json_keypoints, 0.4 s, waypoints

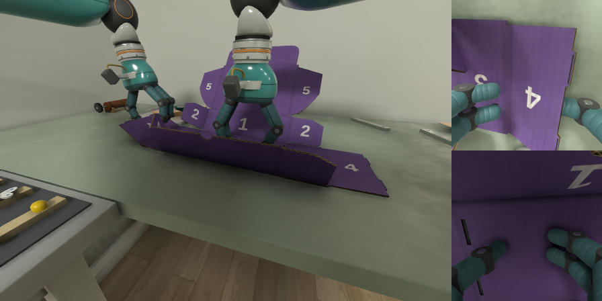R 496 52 818, 0 1 -100, 19 98 1, 44, tips 0 -31 144, 12 30 146, -12 29 146. L 564 301 828, -3 -17 -99, 18 97 -17, 50, tips 0 34 131, 12 -33 132, -12 -33 132. Base. Head 13 25. Camera 186 21 955, 88 20 -42, 23 -97 0
{"right": {"points": [495.8, 51.5, 938.5, 490.2, 20.7, 818.3, 502.3, 83.7, 818.7], "thumb": [0.0, -31.5, 144.3], "index": [11.5, 30.5, 145.5], "middle": [-11.5, 29.2, 145.6]}, "left": {"points": [567.7, 320.4, 946.5, 570.7, 334.3, 822.4, 558.2, 266.8, 834.0], "thumb": [0.0, 33.9, 131.0], "index": [11.5, -32.9, 132.2], "middle": [-11.5, -32.6, 131.6]}, "base": [0.0, 0.0, 0.000], "head": [0.228, 0.437]}

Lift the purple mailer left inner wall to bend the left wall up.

{"right": {"points": [495.8, 50.8, 931.3, 489.6, 18.3, 811.0, 502.4, 85.6, 811.6], "thumb": [0.0, -33.5, 145.2], "index": [11.5, 31.9, 146.1], "middle": [-11.5, 32.1, 146.1]}, "left": {"points": [566.6, 307.5, 999.2, 564.1, 293.1, 875.1, 552.4, 229.7, 902.4], "thumb": [0.0, 34.3, 131.1], "index": [11.5, -32.9, 132.3], "middle": [-11.5, -31.9, 131.9]}, "base": [-0.1, -0.1, 0.000]}
